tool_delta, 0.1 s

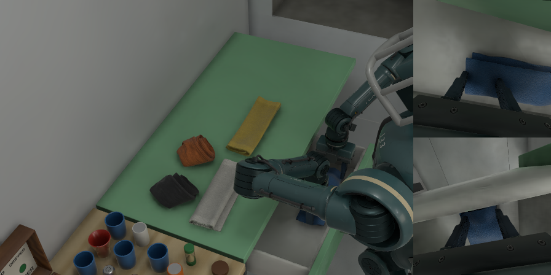R 276 1507 1407, -3 100 -5, 88 0 -47, 52. L 196 1507 1244, 1 100 0, 46 0 89, 55. Base. Camera 2174, -6 68 73, 100 8 0

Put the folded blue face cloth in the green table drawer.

R499500492500501500501 L500500490500500500499 B500500500
